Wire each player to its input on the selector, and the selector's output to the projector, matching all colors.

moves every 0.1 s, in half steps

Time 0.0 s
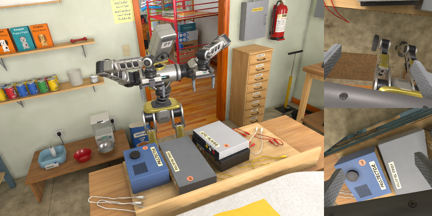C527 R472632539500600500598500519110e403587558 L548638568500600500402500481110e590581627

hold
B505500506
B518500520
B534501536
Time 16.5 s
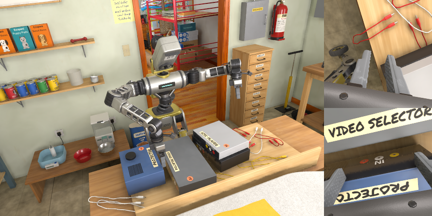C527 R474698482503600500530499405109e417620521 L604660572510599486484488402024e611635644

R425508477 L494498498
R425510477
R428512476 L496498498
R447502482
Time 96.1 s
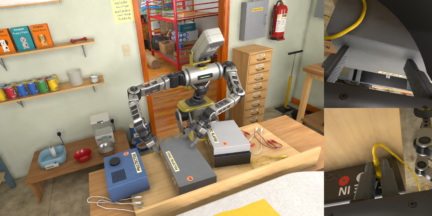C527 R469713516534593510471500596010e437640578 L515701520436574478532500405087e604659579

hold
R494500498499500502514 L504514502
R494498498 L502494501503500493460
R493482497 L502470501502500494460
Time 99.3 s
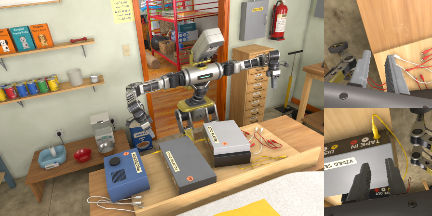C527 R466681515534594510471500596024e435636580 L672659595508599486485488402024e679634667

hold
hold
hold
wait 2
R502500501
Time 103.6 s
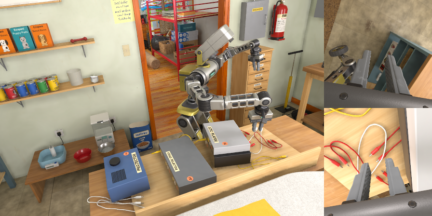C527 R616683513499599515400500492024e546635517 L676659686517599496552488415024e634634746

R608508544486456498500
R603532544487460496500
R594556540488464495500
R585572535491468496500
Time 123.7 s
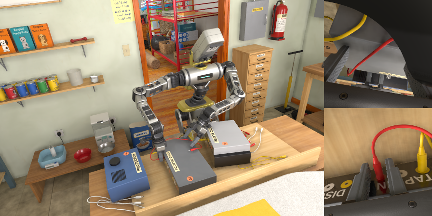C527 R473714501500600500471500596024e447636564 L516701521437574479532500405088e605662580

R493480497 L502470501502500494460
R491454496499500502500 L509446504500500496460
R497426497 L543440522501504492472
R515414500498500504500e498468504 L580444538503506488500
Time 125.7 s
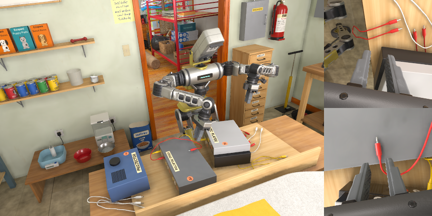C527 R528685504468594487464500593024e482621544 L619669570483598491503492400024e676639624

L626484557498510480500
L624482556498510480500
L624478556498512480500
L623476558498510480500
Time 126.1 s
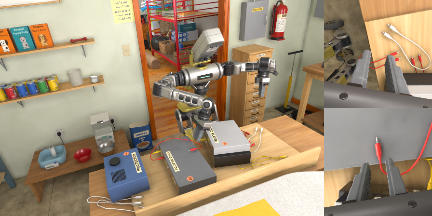C527 R528685504468594488464500593024e482621544 L648664584498599489493489401024e681636646

L620474555497510481500
L613474552496510483500
L591478542497508486500
L566484530498506488500
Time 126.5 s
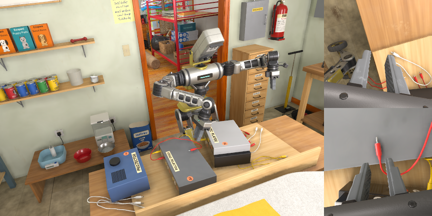C527 R528685504468594487464500593024e482621544 L670659594508599486485488402024e680634665

L533492514
L511498505
hold
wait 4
R501500503
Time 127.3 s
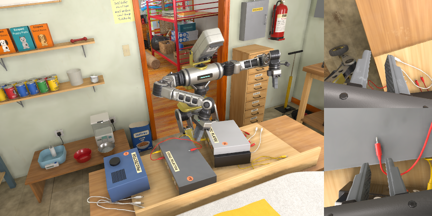C527 R528685504468594487464500593024e482621544 L673659595510599486484488402024e679634667

hold
R500498500
hold
hold
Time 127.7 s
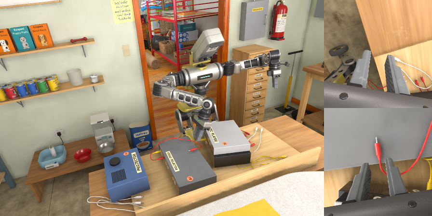C527 R528685504468594487464500593024e482621545 L673659595510599486484488402024e679634667

R494518498500504500500
R487538495500508500500
R479556493502508501500e496516498
R475562492500508500500e494522498
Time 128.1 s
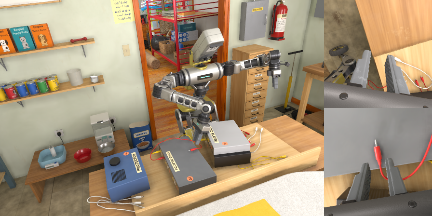C527 R525692503468594489468500595024e482624544 L673659595510599486484488402024e679634667

R479554493e494522498
R484544496500502500500
R492530499
R496522498
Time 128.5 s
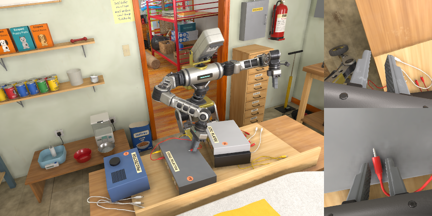C527 R522701502467594490470500596024e481628544 L673659595510599486484488402024e679634667

R498512499
hold
hold
R500506500500500500475
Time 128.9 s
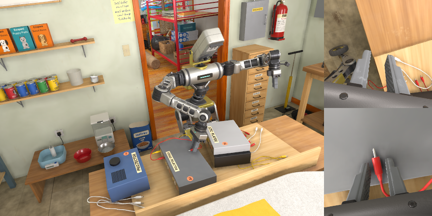C527 R522702502467594490470500596024e481628544 L673659595510599486484488402024e679634668

R500504500
hold
hold
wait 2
R498480499
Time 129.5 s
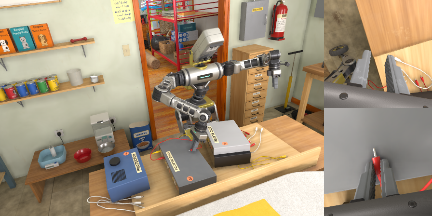C527 R522702502467594490470500596010e481628544 L673659595510599486485488402024e679634668

R500452500497496501500
R503420499490480504500 L500500500
R504400500482460507500
R506382500472444510500
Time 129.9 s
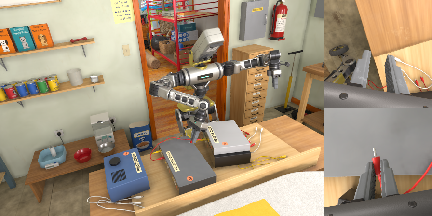C527 R522684502468591474452508587010e477621546 L673659595510599486484488402024e679634667

R507376503466436508500 L496500498
R513388505470428505500e438456544 L480504485501500503500
R517410507479422504500e436474545 L459510470503500503500
R516446509488422504500e437496541 L433516448504500506500e510502430
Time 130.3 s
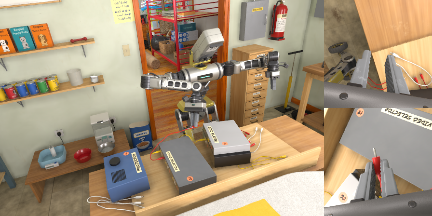C527 R525662503488582444414519547010e465612555 L667660591508599488485489402024e680635663

R516474513497424503500 L411520432505502509500
R515492517500426504500 L401522426504502510500
R515498517501426507500 L397526424504502510500
R516500520501426509500 L398524423504502510500
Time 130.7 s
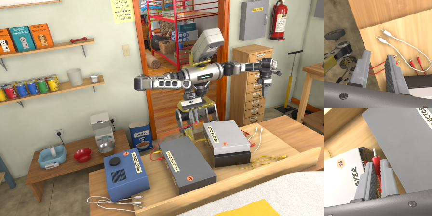C527 R528660507516582445401516495010e453616562 L645665575501600491484491402024e681636641

R516502520501426509500 L398522423504502510500
R513502521500426506500e473516523 L397524424504502510500
R513500521500426506500 L397524424504502510500e458492398
R512500522497426507500e492504510 L397522424504502510500e450486403
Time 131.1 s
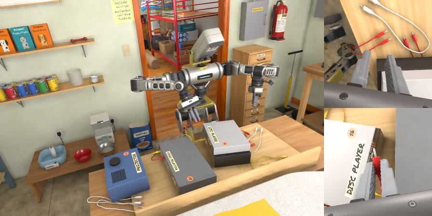C527 R531660512538583459417510445010e447620567 L624670559493600495483494402024e673637616

R512502522495426507500e491516507 L400520423504502510540e440494405
R510502524493426506500 L400522423504502510540
R510500524493426506500 L398522423504502510540
R510502524494426504500 L398522423504502510524
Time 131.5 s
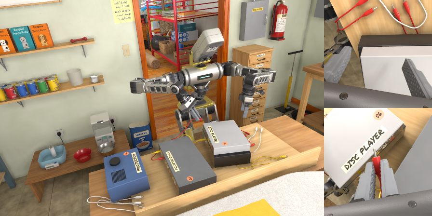C527 R534660517551584480457505410010e446623567 L602675542486599500482498402088e659637597

R507516525494426504500 L400524423504502510500
R506550522493434501500 L400522423504502510500
R506586518494446500500 L406524428504502510500
R504612512496466500500e504524491 L431536447501502507500
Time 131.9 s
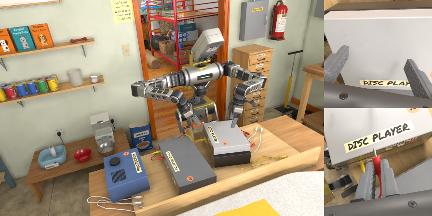C527 R535673521555584500500501400010e447627564 L581680527479598505481501402088e638639582

R500624504497484501500 L461548469500502504500
R501624503498492499500 L486548486
R499620502500494500500 L498540495
R498596504500494500500 L503532499
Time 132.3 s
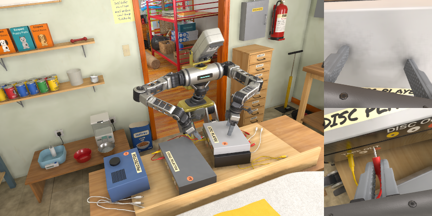C527 R535697521554584504506500400010e449634562 L578689525478597505481501402088e632643580

R499568502 L503524499
R500536500500498500500 L502524501
hold
hold
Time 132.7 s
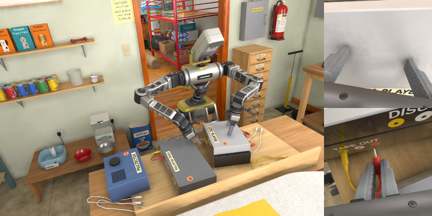C527 R535706522555584504508500400010e450637560 L578689525478597504481500402088e632643580

hold
hold
hold
R502500496
hold
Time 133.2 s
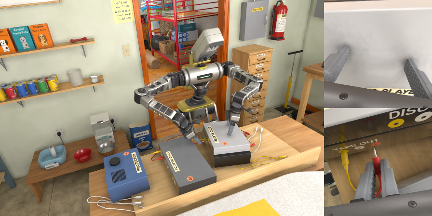C527 R535705522554584504508500400010e451637560 L578689525478597504481500402088e632643580

hold
hold
R503512499498500514500
R505524498497500527500
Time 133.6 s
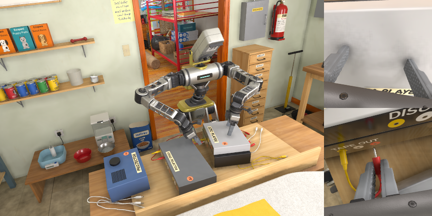C527 R535707522549587504508500400010e452636559 L578689525478597504481500402088e632643580

R507532499498500532500e545480465
R508534497497500527500
R512524498499500517500
R515514500
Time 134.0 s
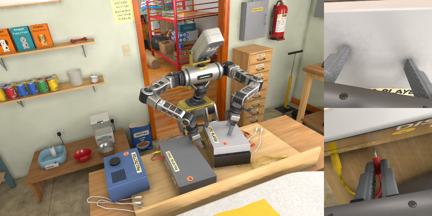C527 R538712522534594503508500400010e460633553 L578689525478597504481500402088e632643580

R517506501
R516502498
R512502498500500500500
hold
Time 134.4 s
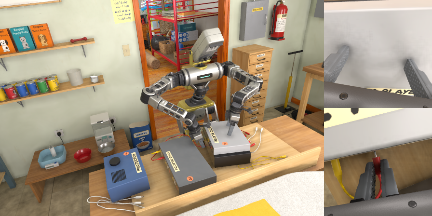C527 R540713522534594503508500400010e463634551 L578689525478597504481500402088e632643580

hold
R513500499 L500526500
R523500501 L497526501
R532500501 L494528504
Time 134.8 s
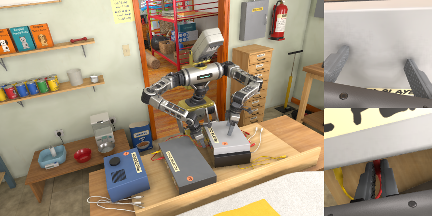C527 R541713522533595503508500400010e464633551 L578689525478598504481500402088e632643580

R534500501 L489530506
R530500500
L487530505
hold
hold
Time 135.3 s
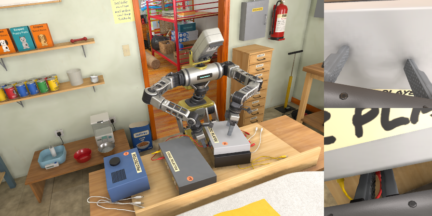C527 R542713522531595503508501400010e466633550 L578689525480598504481500402088e632643580

R518500499 L489530506
R512500498 L491530505
R503500497 L495530507
R499500497 L500530506
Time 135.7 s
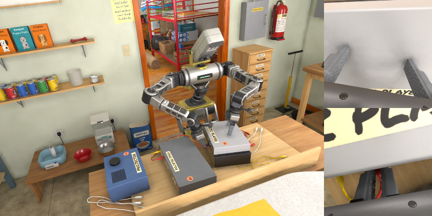C527 R542713522533594503508500400010e465634550 L578689525479598504481500402088e632643580

R497502497
hold
hold
L500514504
R497500497499500502514 L499494502502500501460
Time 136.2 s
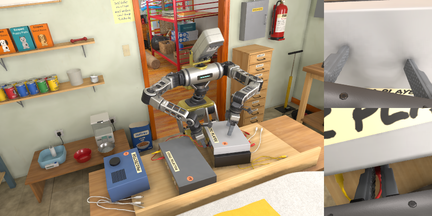C527 R542713522534594503508500400010e464634551 L578689525478598504481500402088e632643580

L501470503500500500460
R497496501 L510448506498500499460
R493480501 L543448531497500497477
R489460500 L578462557496498494500
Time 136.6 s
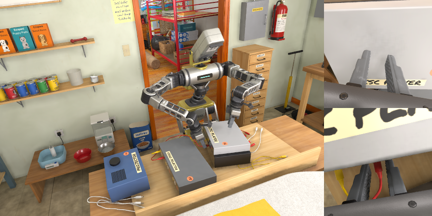C527 R541711522534594503508500400024e463633551 L581681528479598503481499402025e636639582

R490434498 L600472572495498491500
R492414499 L606474577496498490500
R494400500e485460515 L608474580496498490500
R497398501e490460513 L608476580496498490500
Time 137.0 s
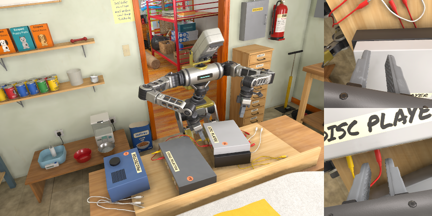C527 R539694522534594502508500400024e459627554 L603675543486599499482496402025e658637596

R502416501e494472508 L608476580496498490500
R500442500e498480506 L608476580496498490500
R498472499 L608476580496498490500
R500492500 L609476581496498490500
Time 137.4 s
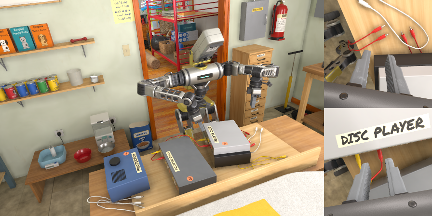C527 R539681522534594503508500400024e458622556 L625670560493600494484493402025e673635616

L609476581496498490500
L608476580496498490500
L608476580496498490500
L608474580496498488500
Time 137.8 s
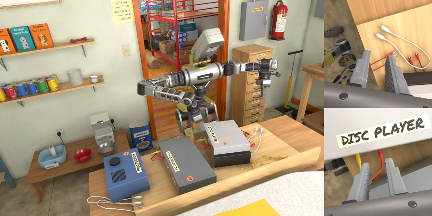C527 R539681522534594503508500400024e458622556 L648664577501599490484490402025e681634642

L606474577496498488500
L601476575496500490500
L581482560497500492500
L558488542498498495500
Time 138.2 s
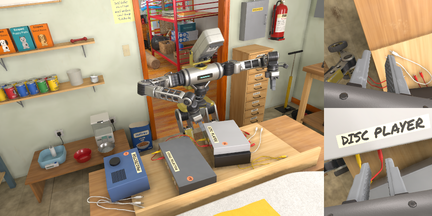C527 R539681522534594503508500400024e458622556 L669659592508599487484488402025e680634664

L530494521500498496500
hold
hold
hold
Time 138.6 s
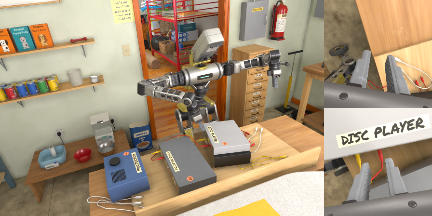C527 R539681522534594503508500400024e458622556 L673659595510599486485488402025e679634667

hold
hold
R499500502
hold
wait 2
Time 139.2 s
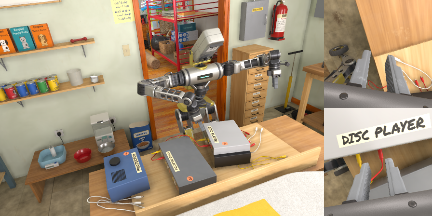C527 R539681522534594503508500400024e458622556 L672659595510599486485488402025e679634667

B500500504
B500500516
B500500534
R502500501 L503500503 B500500550
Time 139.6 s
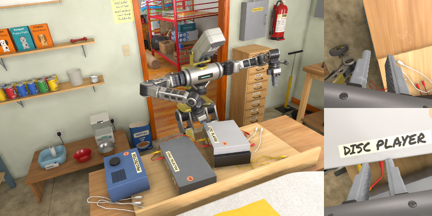C527 R547681521533594505515500401024e462622552 L675659603511599487491488401025e678634673

R504500500 B500500561
B500500567
B500500568
B500500562
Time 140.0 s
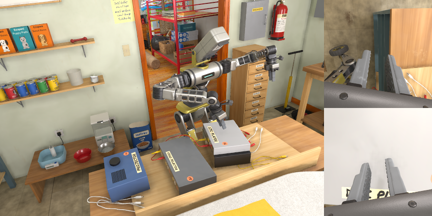C527 R569681523532594511532500405024e482622536 L681658626513599489508488401025e670634697

B500500552
B500500537
B500500519
R497500500 L500500497
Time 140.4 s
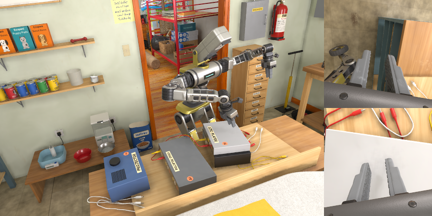C527 R583681526530594514543500409024e495622529 L682659641514599491520488403025e663634711

R496500499
hold
R500500500
hold
hold
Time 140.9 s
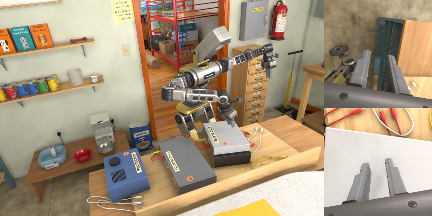C527 R582681526531594514542500409024e494622530 L682659641514599491520488403025e663634711

R510502504499512504500
R520504508497528509500
R536506514496546513500
R546508518496560516500
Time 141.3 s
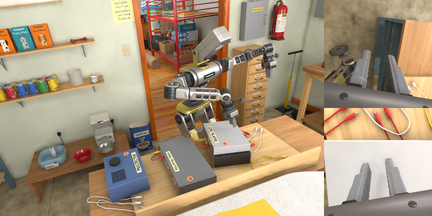C527 R586681527527596507524500403024e500620529 L682658641514599491520488403025e663634711

R552508524498568520500
R553508525501574520500e599462505
R555504526504576520500e604466512
R553502528506574520500e601476518
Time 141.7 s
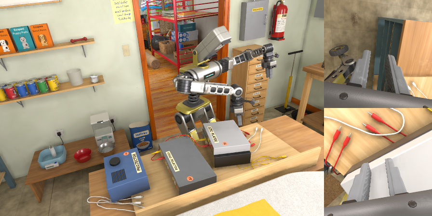C527 R598683533513599496473500404024e520612530 L682658641514599491520488403025e663634711

R552502529509574519500e597486522
R553502531512574519500
R555500532515574516500
R556500533516574512500
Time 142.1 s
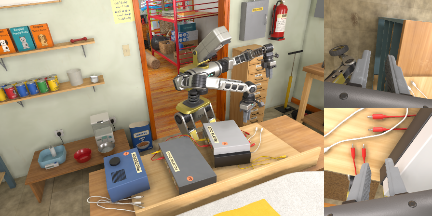C527 R609683539498600502427500432024e540611535 L682659641514599491520488403025e663634711

R558498535517574511500
R559500533519574509500
R561506535520574505500
R561516535521574504500
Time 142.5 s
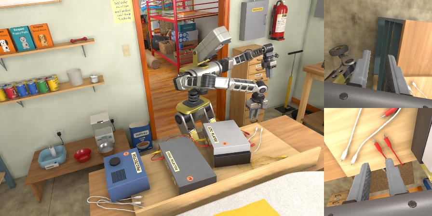C527 R622684546497598517402500480024e553615540 L682659641514599491520488403025e663634711

R562538533521574501500
R563558532520572496500
R560572529518568495500
R556572525517562494500
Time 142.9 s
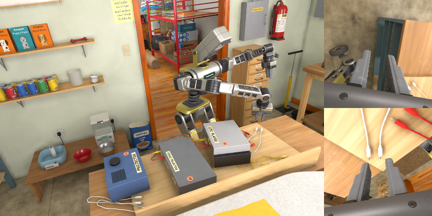C527 R635694553510595530405500532024e560625542 L682658641514599491520488403025e663634711

R543558518512546492500
R527538512508530494500
R513518507503516497500
hold
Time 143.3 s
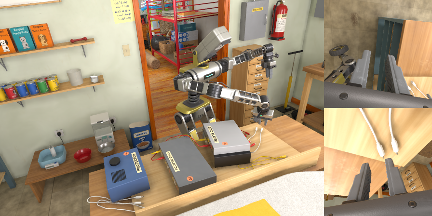C527 R641703556521592533416500554024e561631542 L682658641514599491520488403025e663634711

R500500500500500500500
hold
hold
R502524510500492500500
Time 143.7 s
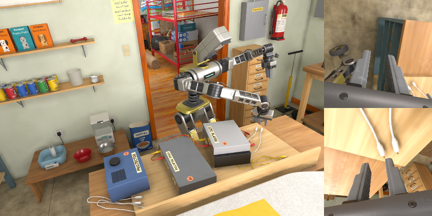C527 R642704556522592533417500555024e561631542 L682659641514599491520488403025e663634711

R505548521500486500500
R508566529500486500500
R511566529500492500500
R508554521500496500500
